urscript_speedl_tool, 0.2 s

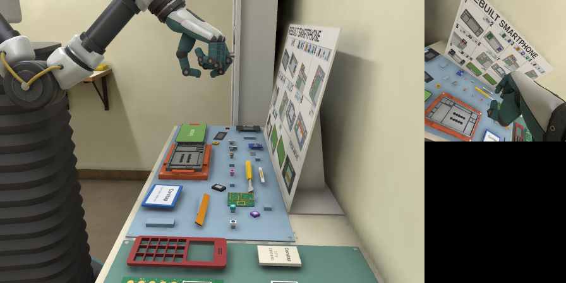R -13 115 691, 3 100 0, 100 -3 -5, 8, tips 17 31 106, 18 63 108, 6 43 74, -10 40 66, -22 39 60. Base. Camera 1132, 0 34 94, 100 0 0

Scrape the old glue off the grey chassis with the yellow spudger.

speedl(in_tool([-0.119, 0.215, 0.012, -0.16, 0.00, 0.03]), a=5)
rq_move(235)
set_thumb([0.000, 0.000, 0.000])
set_index([0.000, 0.000, 0.000])
set_middle([0.000, 0.000, 0.000])
set_ring([0.000, 0.000, 0.000])
set_little([0.000, 0.000, 0.000])
set_base([0.000, 0.000, 0.00])
